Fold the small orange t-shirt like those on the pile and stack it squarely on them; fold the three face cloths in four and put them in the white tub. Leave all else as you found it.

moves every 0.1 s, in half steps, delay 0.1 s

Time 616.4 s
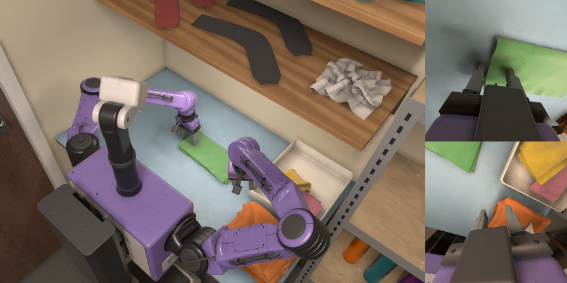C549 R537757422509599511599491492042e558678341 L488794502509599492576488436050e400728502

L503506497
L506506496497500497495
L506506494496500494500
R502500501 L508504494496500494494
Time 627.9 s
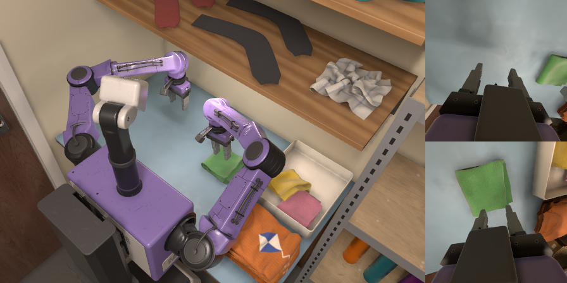C549 R519772469516598486575479438042e538691405 L474759525503600504577500436059e391715499

R473526554497500495500 L470498547503500499500
R485516531 L483498526
hold
hold
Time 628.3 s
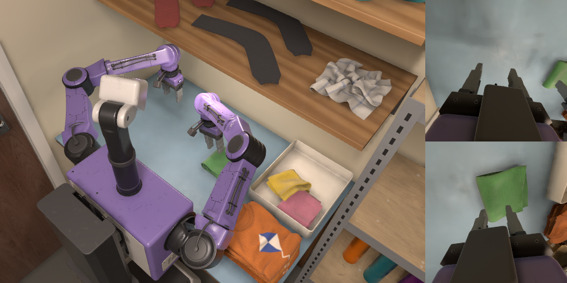C549 R514776478519597484575475438042e531696412 L469758532504600505577500436059e389715499

hold
hold
R499504502
R497512503
R494524504e500518506
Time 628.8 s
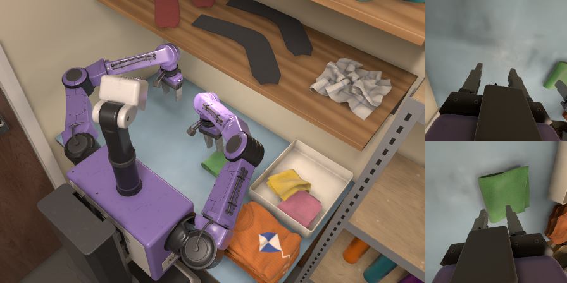C549 R514777478519597484575476438042e531697412 L469758532504600505577500436059e389715499

R492536506502500501500e501524509
R492544504e501526511
R494550504e499526510
R497552501e499526510
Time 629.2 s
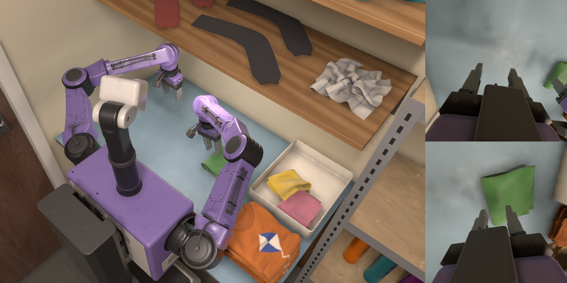C549 R513782479518597485575476438042e531701414 L469758532504600505577500436059e389715499

R500550500e501528511
R501542498
R503530499
R500518500
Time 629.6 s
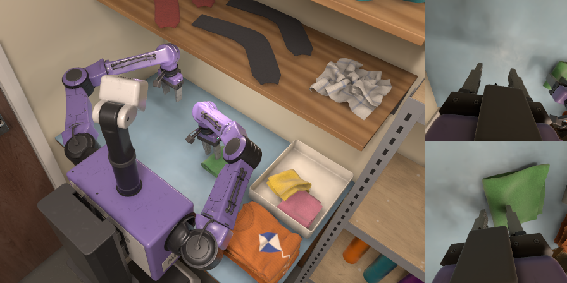C549 R513790479518597485575476438042e531705415 L469758532504600505577500436059e389715499

R500508500
hold
hold
hold
R501502498
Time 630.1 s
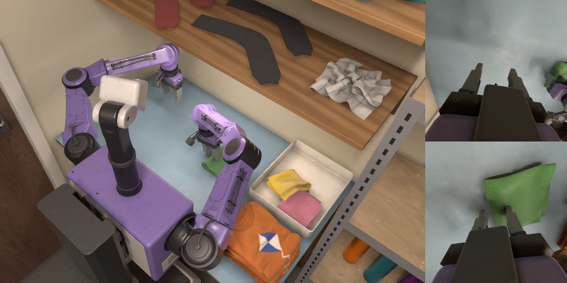C549 R513791479518597485575476438042e531705415 L469758532504600505577500436059e389715499

R501504498
R503506499
R503506499
R503506499
hold
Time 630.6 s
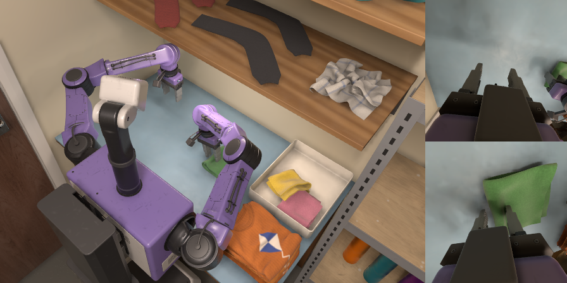C549 R513792479518597485575476438042e531705415 L469758532504600505577500436059e389715499

hold
R500504500
R500506500
hold
hold
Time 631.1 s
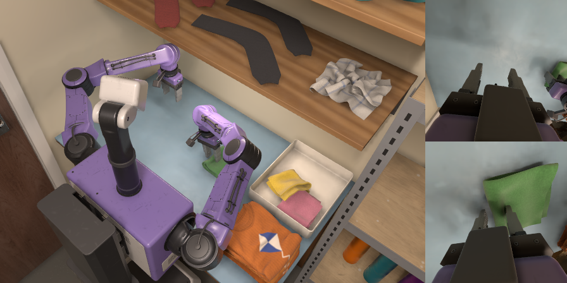C549 R513793479519597485575476438043e531706415 L469758532504600505577500436059e389715499

hold
R503504499500500500497
R503504497499500497497
R503504497497500495497
R506504496494500494500
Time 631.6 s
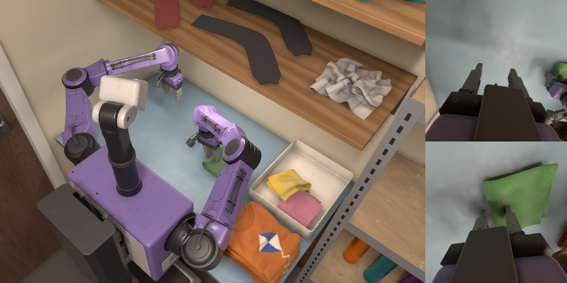C549 R514793479520597484574475438037e530706416 L469758532504600505577500436059e389715499

R506504496494500494496
R506504496492500493500
R504504495492500491497
R506504496493500489500
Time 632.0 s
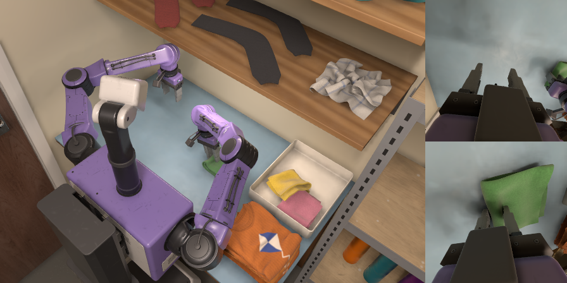C549 R514793478524595481573469439030e528706417 L469758532504600505577500436059e389715499

R506504496491500489495
R506506494489498488500
R506504496489498488497
R506504496491500491500
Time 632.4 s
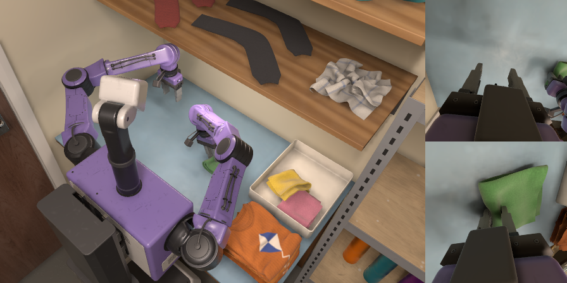C549 R515793478530592476571462441023e524708418 L469758532504600505577500436059e389715499

R506502496494500492495
hold
R506502496499500497495
R506502496
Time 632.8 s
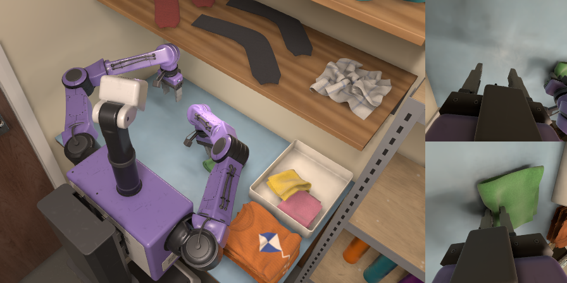C549 R515792477533591474570458442017e522708419 L469758532504600505577500436059e389715499

R506502494500500500492
R506502496500500500492
R504504495500500500494
R503504497500500500494
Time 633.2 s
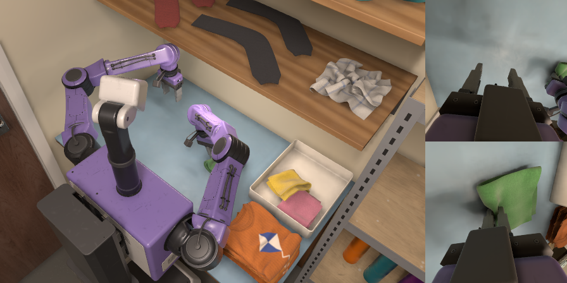C549 R516792477533591474570458442011e523707419 L469758532504600505577500436059e389715499

R503506497499500502495
R503506499499500502495
R501506498499500502495
hold
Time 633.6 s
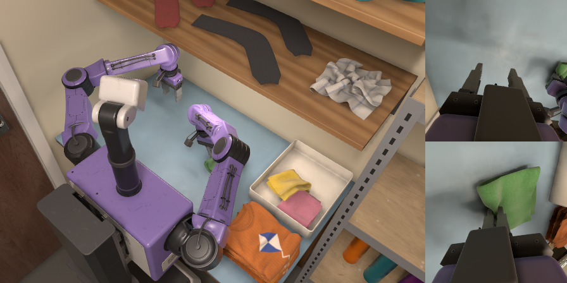C549 R516792476533591474570458442010e523707419 L469758532504600505577500436059e389715499

R501506498
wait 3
R501498498
R501488498e509498497
R503468499e515492494
R504446499e516480489
R507426498498500499500e511468485
